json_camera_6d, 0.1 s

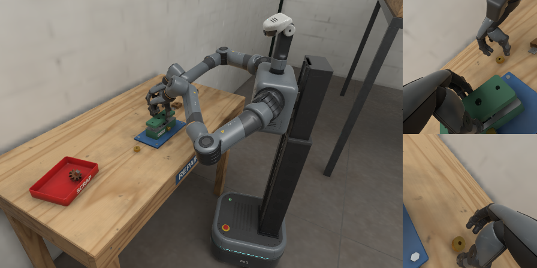R -249 -165 1465, -6 83 56, -100 -8 1, 52, tips 17 12 124, 27 81 124, 6 81 125, -13 41 66. L -199 -89 1286, -6 83 56, 88 31 -37, 51, tips 17 -11 124, 26 -78 125, 6 -79 124, -13 -42 57. Camera 1634, 7 -83 -56
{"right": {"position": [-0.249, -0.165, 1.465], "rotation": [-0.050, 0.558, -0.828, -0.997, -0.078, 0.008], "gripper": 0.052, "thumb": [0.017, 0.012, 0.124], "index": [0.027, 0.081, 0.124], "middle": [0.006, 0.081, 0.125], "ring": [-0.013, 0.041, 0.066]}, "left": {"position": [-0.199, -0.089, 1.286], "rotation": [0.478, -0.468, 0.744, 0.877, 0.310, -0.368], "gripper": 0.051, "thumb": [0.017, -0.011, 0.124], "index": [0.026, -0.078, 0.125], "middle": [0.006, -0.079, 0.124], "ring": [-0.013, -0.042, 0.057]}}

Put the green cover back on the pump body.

{"right": {"position": [-0.248, -0.165, 1.465], "rotation": [-0.050, 0.558, -0.828, -0.997, -0.079, 0.007], "gripper": 0.051, "thumb": [0.017, 0.012, 0.124], "index": [0.026, 0.081, 0.124], "middle": [0.006, 0.080, 0.125], "ring": [-0.013, 0.041, 0.066]}, "left": {"position": [-0.198, -0.086, 1.288], "rotation": [0.477, -0.467, 0.745, 0.877, 0.310, -0.368], "gripper": 0.037, "thumb": [0.021, -0.051, 0.113], "index": [0.024, -0.057, 0.120], "middle": [0.006, -0.059, 0.118], "ring": [-0.013, -0.042, 0.057]}}
